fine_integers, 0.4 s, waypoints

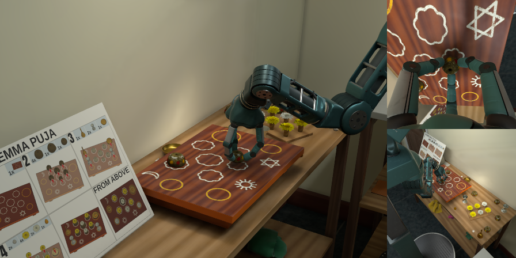R 425 282 102, 12 2 -99, -75 66 -8, 30, tips 0 -25 152, 19 11 152, -20 12 152. Base. Camera -166 1531 763, 46 -79 -40, -86 -51 3
42505,28243,10217,-12535,27522,-511,3036,0,-2460,15175,1927,1113,15226,-2042,1179,15220,0,0,0

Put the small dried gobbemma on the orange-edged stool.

42374,28095,9103,-12533,27520,-511,1486,0,-1942,14975,1309,702,14930,-1338,477,14828,1,0,-5
